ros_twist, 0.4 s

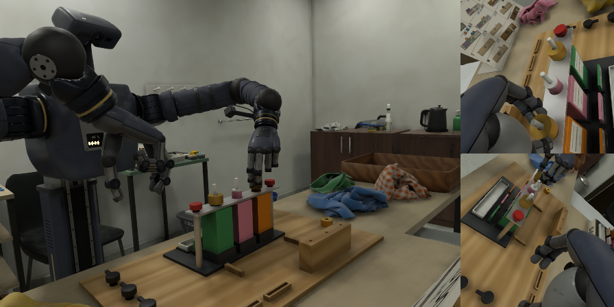R 567 -226 1029, 0 0 -100, 17 99 0, 50, tips 15 14 124, 23 79 126, 6 79 125, -10 41 66, -21 39 59. L 563 131 965, -3 -4 -100, -43 90 -2, 24, tips 15 -26 124, 24 -66 126, 6 -65 125, -10 -44 56, -22 -42 51. Base. Camera 1003 -551 1153, -60 79 -14, 80 60 -5

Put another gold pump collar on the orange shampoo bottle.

right_twist: {linear: {x: 0.000, y: 0.000, z: 0.000}, angular: {x: 0.00, y: 0.00, z: 0.00}}
right_gripper: {position: 0.051}
right_thumb: {thumb_x: 0.000, thumb_y: 0.000, thumb_z: 0.000}
right_index: {index_x: 0.000, index_y: 0.000, index_z: 0.000}
right_middle: {middle_x: 0.000, middle_y: 0.000, middle_z: 0.000}
right_ring: {ring_x: 0.000, ring_y: 0.000, ring_z: 0.000}
right_little: {little_x: 0.000, little_y: 0.000, little_z: 0.000}
left_twist: {linear: {x: 0.000, y: -0.005, z: 0.000}, angular: {x: 0.00, y: 0.00, z: -1.84}}
left_gripper: {position: 0.009}
left_thumb: {thumb_x: 0.001, thumb_y: -0.002, thumb_z: -0.001}
left_index: {index_x: -0.001, index_y: 0.000, index_z: -0.002}
left_middle: {middle_x: 0.000, middle_y: 0.001, middle_z: -0.001}
left_ring: {ring_x: 0.000, ring_y: 0.000, ring_z: 0.000}
left_little: {little_x: 0.000, little_y: 0.000, little_z: 0.000}
cmd_vel: {linear: {x: 0.000, y: 0.000}, angular: {z: 0.000}}
